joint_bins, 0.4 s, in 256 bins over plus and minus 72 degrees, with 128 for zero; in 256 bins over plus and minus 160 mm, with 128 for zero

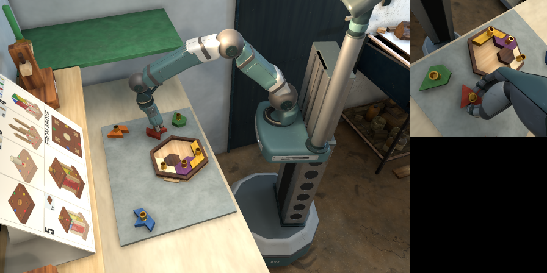R joints -5 36 83 69 -111, 588 13 90, 17 -55 -82, -43 71 -56, 30, tips 15 24 124, 24 70 125, 6 69 125. Torso joints 572. Base. Camera 377 1042 1058, 0 -69 -72, -100 1 -1

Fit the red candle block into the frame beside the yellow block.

129 120 141 105 176 80 128 128 128 128 128 128 128 128 128 128 128 128 128
